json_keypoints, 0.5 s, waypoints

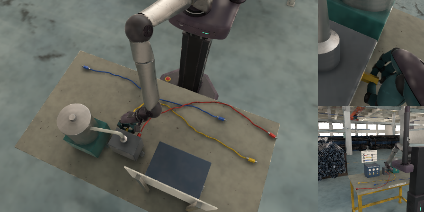R 627 -111 47, 36 1 -93, 2 -100 0, 1, tips 15 36 105, 18 60 108, 6 45 62, -10 43 56, -22 42 51. Base. Camera 904 216 1209, -37 -19 -91, -40 91 -3
{"arm": {"points": [583.8, -112.4, 159.4, 626.7, -100.7, 47.4, 627.2, -122.0, 47.4], "thumb": [15.5, 36.0, 104.9], "index": [18.3, 59.8, 107.8], "middle": [6.5, 44.8, 62.4], "ring": [-9.8, 43.3, 56.1], "little": [-22.3, 42.2, 51.0]}, "base": [0.0, 0.0, 0.000]}

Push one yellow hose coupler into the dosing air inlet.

{"arm": {"points": [583.6, -112.8, 160.1, 626.3, -93.4, 48.1, 627.2, -130.1, 48.2], "thumb": [15.6, 24.3, 105.8], "index": [16.9, 70.2, 107.3], "middle": [6.5, 43.8, 67.9], "ring": [-9.8, 41.8, 59.1], "little": [-21.8, 40.7, 53.5]}, "base": [-0.8, 0.0, -0.001]}
